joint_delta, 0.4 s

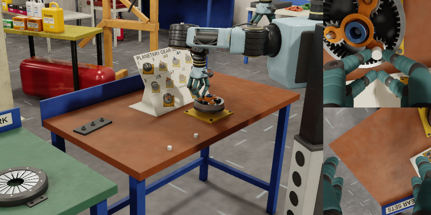R joints 115 11 -104 55 -66 97 132, 564 -79 363, 0 0 -100, 0 100 0, 112, tips 19 -66 131, 19 66 131, -19 66 131, -19 -66 131. L joints 89 55 -109 96 87 -71 -27, 485 274 95, 0 0 -100, -35 94 0, 12, tips 18 14 131, 19 -15 131, -19 -6 128, -19 7 128. Torso joints 740. Base. Camera -1178 924 723, 89 -25 -37, -27 -96 1

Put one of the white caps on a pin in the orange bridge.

R500500500501500500500500 L498501499501498503501488t500497499i500506498m500501499r500497499 B500500500
